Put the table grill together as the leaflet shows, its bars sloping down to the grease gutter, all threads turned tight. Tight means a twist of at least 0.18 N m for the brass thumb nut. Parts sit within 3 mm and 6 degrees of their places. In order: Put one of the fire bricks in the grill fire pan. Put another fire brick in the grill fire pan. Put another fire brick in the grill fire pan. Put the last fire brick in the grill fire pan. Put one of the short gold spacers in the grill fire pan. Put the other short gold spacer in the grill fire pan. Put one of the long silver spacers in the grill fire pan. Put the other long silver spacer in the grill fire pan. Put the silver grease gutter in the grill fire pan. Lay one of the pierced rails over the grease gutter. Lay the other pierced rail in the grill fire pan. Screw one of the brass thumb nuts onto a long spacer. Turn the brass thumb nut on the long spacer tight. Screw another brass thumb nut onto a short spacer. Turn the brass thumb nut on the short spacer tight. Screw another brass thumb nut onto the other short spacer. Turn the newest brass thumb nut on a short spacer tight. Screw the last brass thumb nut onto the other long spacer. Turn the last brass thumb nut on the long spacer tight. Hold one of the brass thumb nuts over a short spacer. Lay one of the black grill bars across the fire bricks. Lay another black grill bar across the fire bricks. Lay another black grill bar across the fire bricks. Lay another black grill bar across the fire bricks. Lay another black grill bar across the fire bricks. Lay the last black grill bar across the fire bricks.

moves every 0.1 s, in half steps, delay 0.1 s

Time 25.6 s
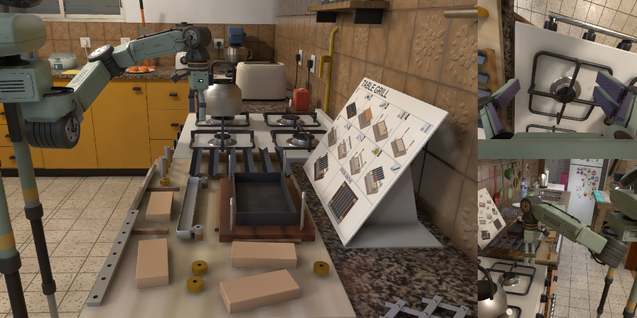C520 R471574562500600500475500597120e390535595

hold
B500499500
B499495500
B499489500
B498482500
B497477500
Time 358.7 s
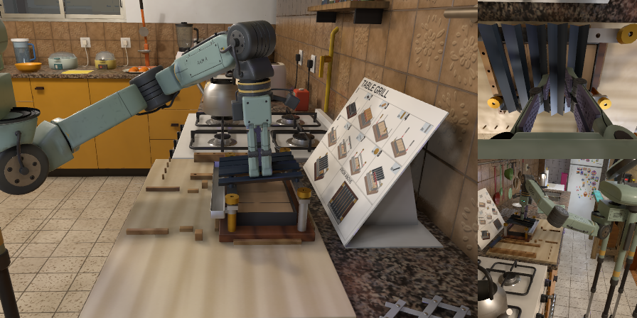C520 R513569440509600501503500400025e448541500

hold
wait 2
R500500500500500500510
R500500500500500500508
hold
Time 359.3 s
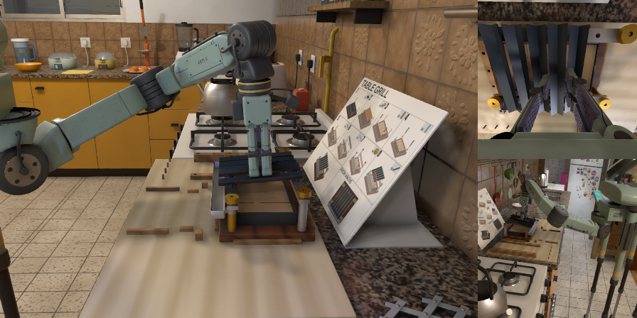C520 R513569440509600501503500400029e448541500

hold
hold
hold
R502496501500500500504
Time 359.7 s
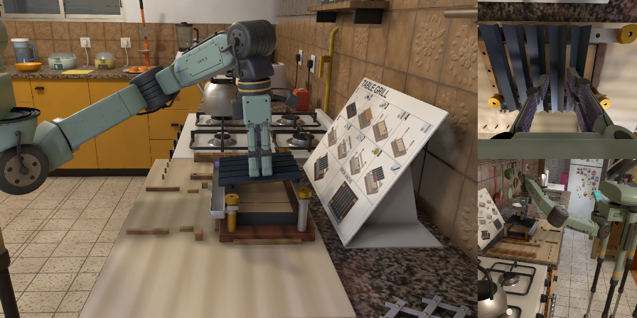C520 R513569440509600501503500400033e448541500

R503478504500496500500
R505462516500488500500
R513458541500472500500
R521466568500454500500e481474506
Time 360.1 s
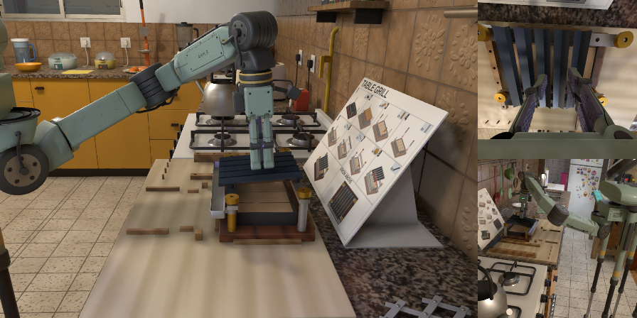C520 R514563444509600501513500401037e448538499

R527484582500442500500e478480511
R527496591500434500500e479486514
R528506592500434500500e484496514
R528510592500434500500e490498511
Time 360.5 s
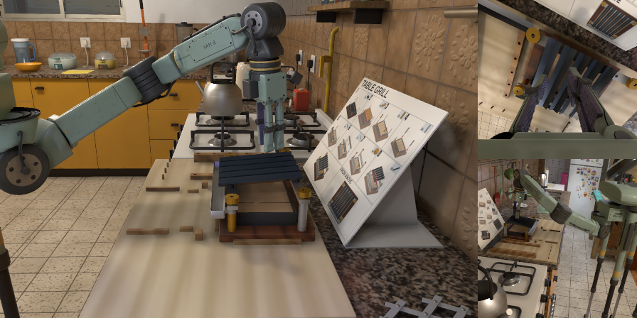C520 R519561462508600504553500415037e444535502

R528512592503436499500e494500508
R528512592503436499500e495500504
R528512589501436498500e503498499
R529516590500434500500e505504496
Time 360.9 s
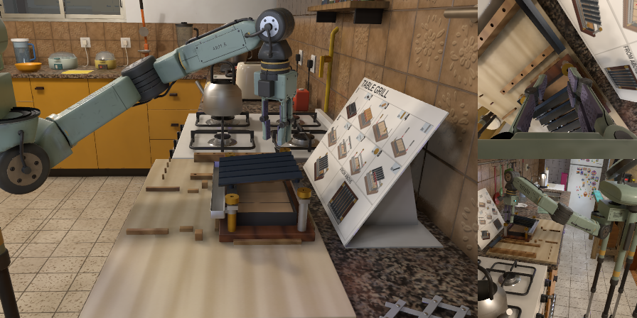C520 R525563480505600507586500448037e443536503

R529520587502436501500e511508492
R527530586502438501500e515514492
R525542577503446499500e513520498
R521554563501454498500e510526503
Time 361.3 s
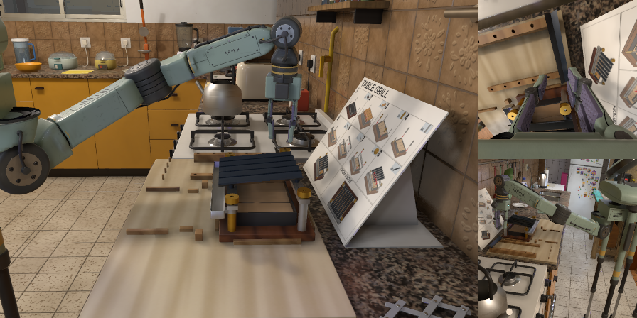C520 R531569498500600508599501489037e446538501

R513554539501472498500
R506544519501486498500
R502524505
hold
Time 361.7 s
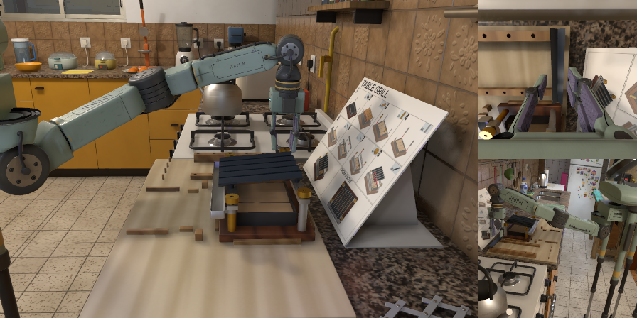C520 R533578503500600509600500503037e446543503

hold
hold
R500500500
R500506500
R500522500
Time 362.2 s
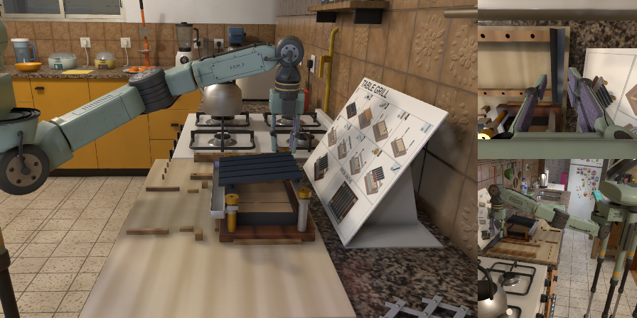C520 R533578503500600509600500503037e446543503

R500538500
R500542500
R500534500500500500477
R500518500
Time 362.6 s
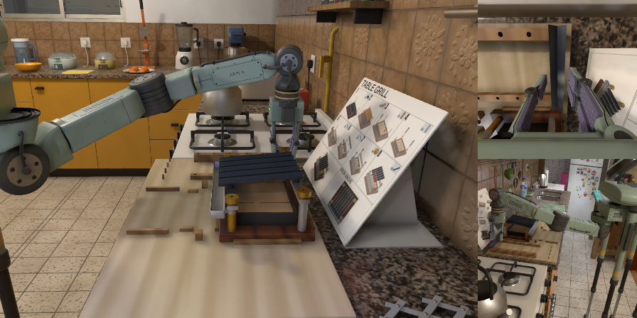C520 R533585503500600509600500503037e446547506

hold
hold
hold
hold
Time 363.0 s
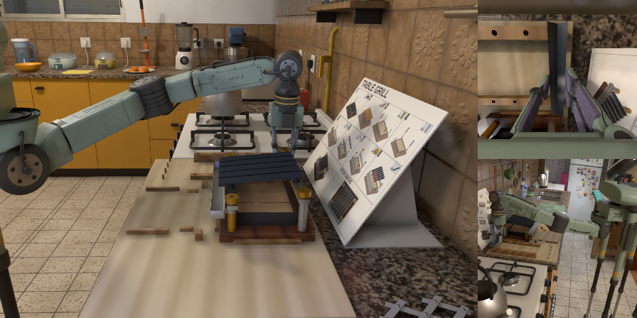C520 R533586503500600509600500503025e445547506

hold
hold
hold
hold
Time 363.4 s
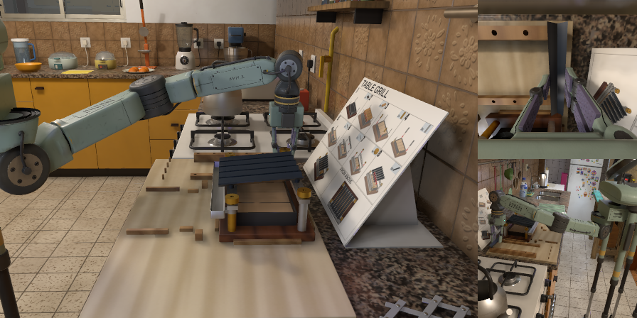C520 R533586503500600509600500503025e445547506

hold
R500498500
R500492500
R500480500
R500464500e505476487
R500446500e506468480
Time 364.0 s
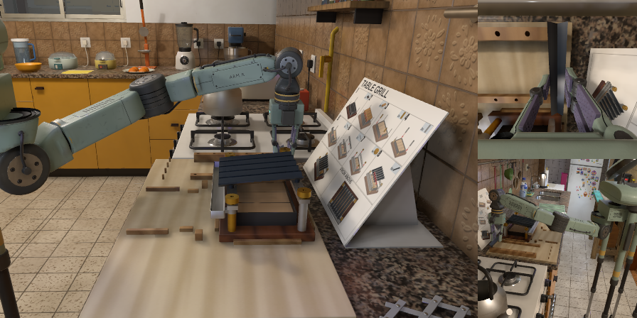C520 R533583503500600509600500503025e446545505

R498428499e509464475
R498406495500504500500e515456463
R499390486502508501500e516448448
R494382472502514501500e517444441
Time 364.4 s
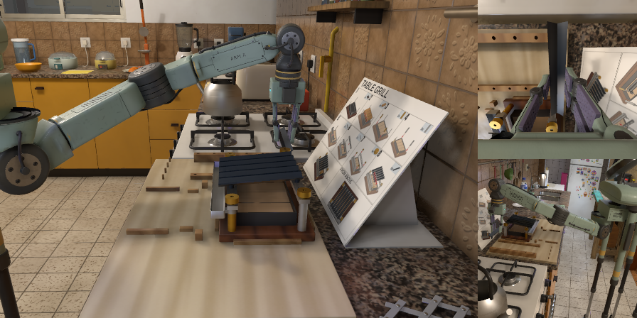C520 R532565502500600509600500500025e448536497

R490390459502522501500e509448444
R486410441500534500500e496452460
R481436424500544500500e485458481
R479466412500550500500e478472502
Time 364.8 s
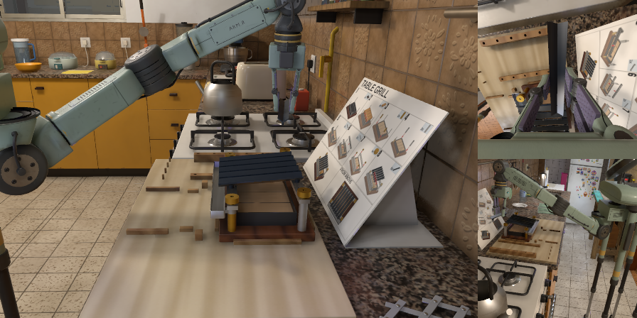C520 R530546490502600509597500478025e448526489

R476490408500552500500e481488515
R477506406497554501500e486500518
R477514406497554501500e492504516
R476518404497556501500e499508511
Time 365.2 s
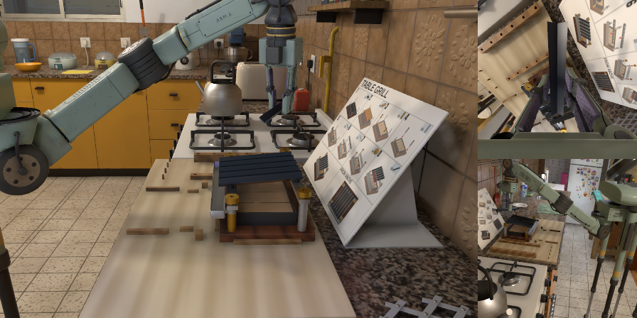C520 R525545472506600508582500443025e445525492

R474518403499556502500e503510504
R474516403499556502500e508510497
R478516405497554501500e513510493
R477518402497556501500e516512491
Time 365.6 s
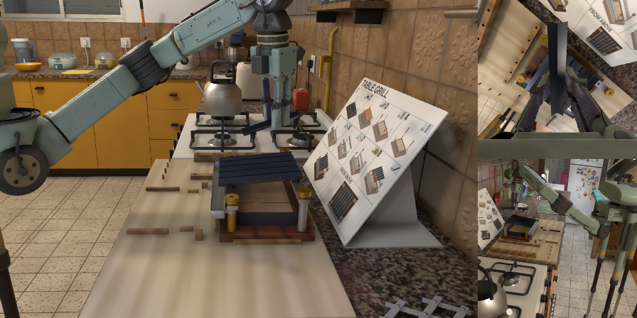C520 R520549452508600506554501416025e446526492

R476520404499554502500e520514488
R475524406500554500500e524516485
R478532409498552499500e524520485
R480546422497544501500e523526490
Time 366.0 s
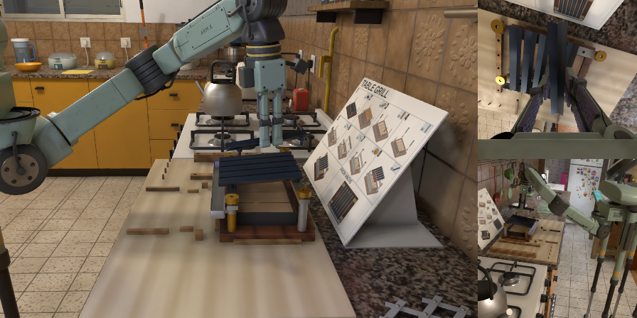C520 R515554433509600502519501402025e450529489

R485556438499534502500e521530495
R492556464500520500500e514528503
R498544487e506524510
R500522500e502516510
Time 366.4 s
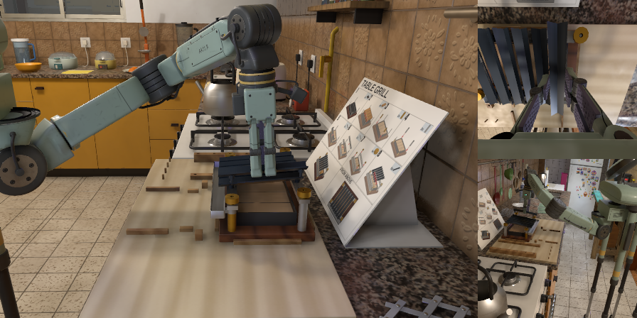C520 R513565424509600501503501400025e453535489

R499506502e500504504
Re497498501
hold
hold
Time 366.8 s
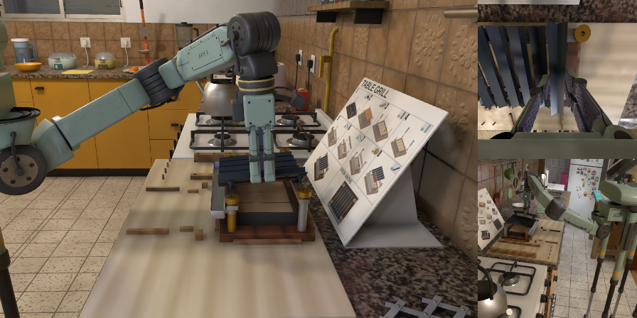C520 R513566424509600501503500400025e453535490

R500500500
R500504500
R500508500
R500510500
R500512500
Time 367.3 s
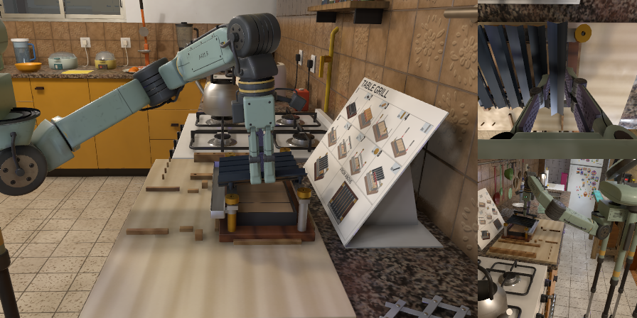C520 R513567424509600501503501400025e453536490

R500512500
R500510500
R500510500
R500512500
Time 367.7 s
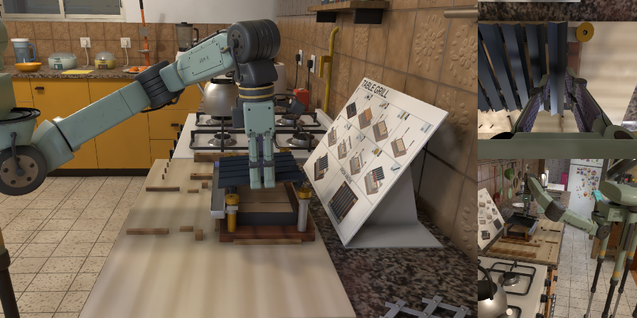C520 R513569424509600501503500400025e454537491

R500512500
R500498500
hold
hold
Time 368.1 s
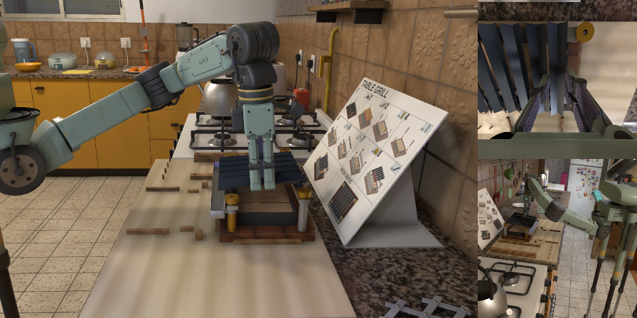C520 R513569424509600501503501400025e454537491

hold
hold
hold
R499500502498500499510
R499500502498500499508
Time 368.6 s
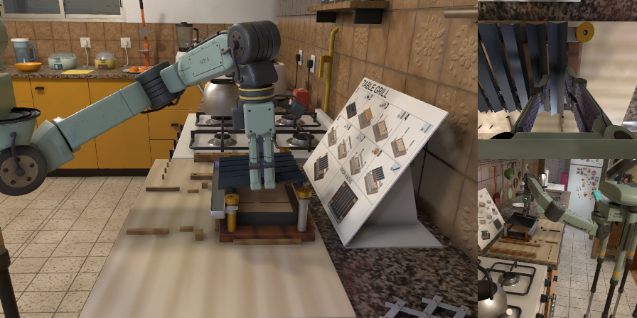C520 R513569424509600500503500400026e454538491

R499500502500500500500
hold
hold
R500502500
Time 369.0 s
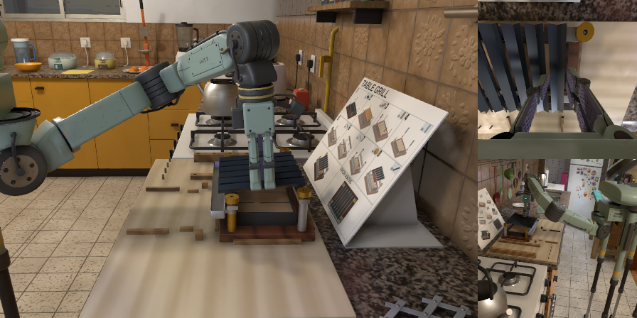C520 R513569424510600500503500400033e454538491

R500492500500500500537
R500476500
R493454501500500500540
R479434498499500502540e489466490
R449440498500500504540e478466502
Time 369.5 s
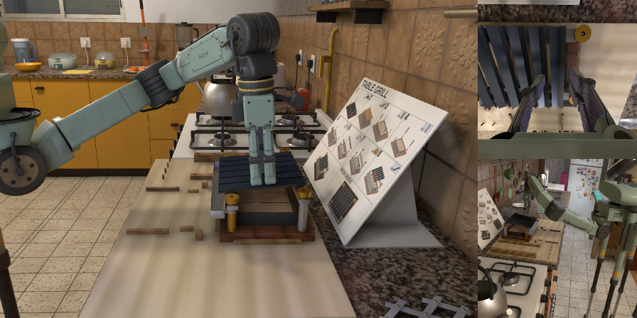C520 R512563424509600500503500400053e453534489

R412462496500500504533e469476524
R384486498501500507500e463488539
R373492496500500509500e461490540
R375494497500500509500e463492537
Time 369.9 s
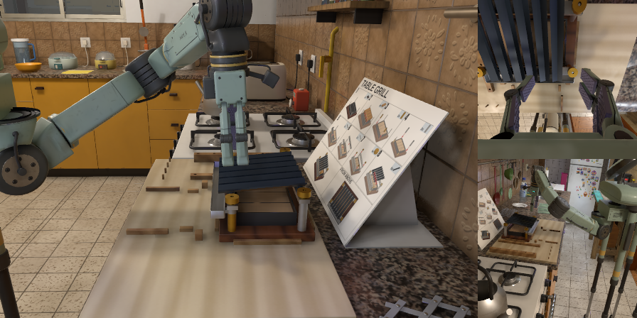C520 R493555424506600500503500400088e445530496

R385494496500500509500e466492530
R404496497500500509500e474492523
R428498498e481494515
R457498500499500506500
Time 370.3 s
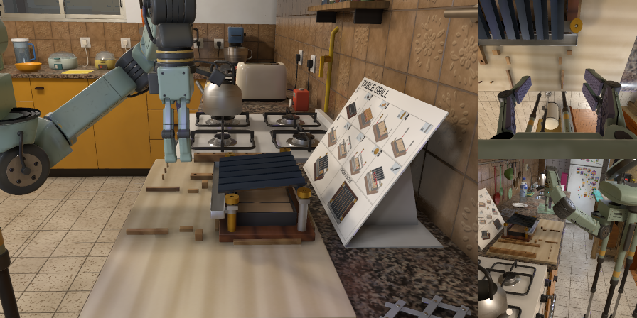C520 R471554423502600500503500400090e439528501

R479500500500500504500
hold
hold
hold
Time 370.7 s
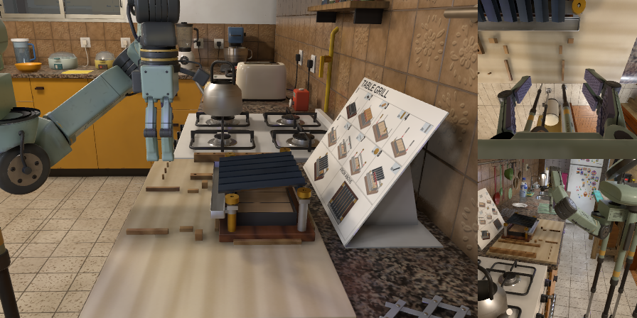C520 R468554423500600500503500400090e439528502

hold
hold
hold
hold
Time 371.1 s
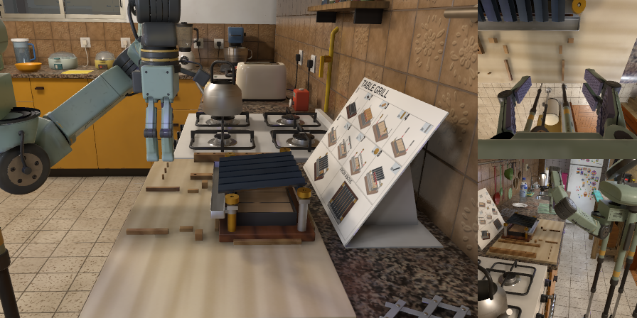C520 R468554423500600500503500400090e439528502

hold
hold
hold
hold
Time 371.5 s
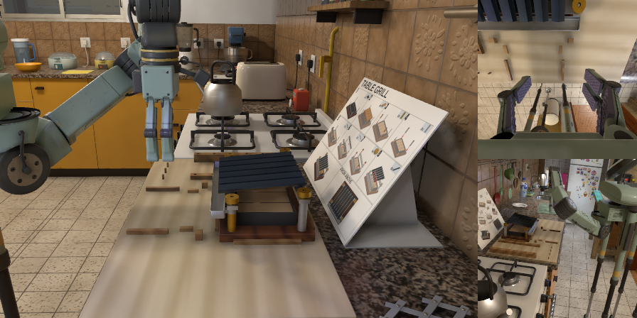C520 R468554423500600500503500400090e439528502

done
